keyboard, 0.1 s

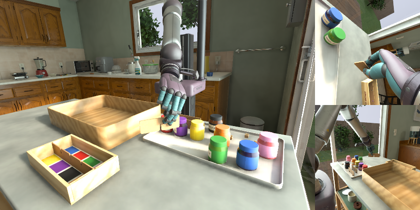R 20 170 435, -37 90 -21, 31 -9 -94, 0, tips 16 40 124, 25 52 125, 7 53 125, -10 42 56, -22 42 51. Base. Camera 298, -1 27 96, 100 5 0

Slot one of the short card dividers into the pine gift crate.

> a18 s4 q4
